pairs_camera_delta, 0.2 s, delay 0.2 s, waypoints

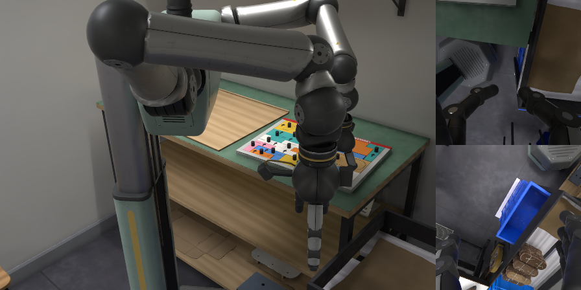R 166 151 824, 5 88 48, 15 -48 86, 126, tips 0 -75 145, 23 74 147, 0 74 147, -23 74 147. L 335 81 1346, 2 88 47, 76 29 -58, 25, tips 0 22 144, 23 -100 131, 0 -21 146, -23 -102 129. Base. Camera 873, -5 -88 -48

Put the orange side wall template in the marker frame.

R: position x=+0 y=-1 z=+1 rotation rx=-0.1 ry=+0.0 rz=-0.1 index index_x=+0 index_y=+0 index_z=+0 middle middle_x=+0 middle_y=+0 middle_z=+0 ring ring_x=+0 ring_y=+0 ring_z=+0 | L: position x=-1 y=+2 z=-5 rotation rx=-0.7 ry=+0.4 rz=-0.6 grip=+1 thumb thumb_x=+0 thumb_y=+0 thumb_z=+0 index index_x=+0 index_y=-2 index_z=-2 middle middle_x=+0 middle_y=+0 middle_z=+0 ring ring_x=+0 ring_y=+0 ring_z=+0 | base forward=+0 left=+0 turn_left=+0.0
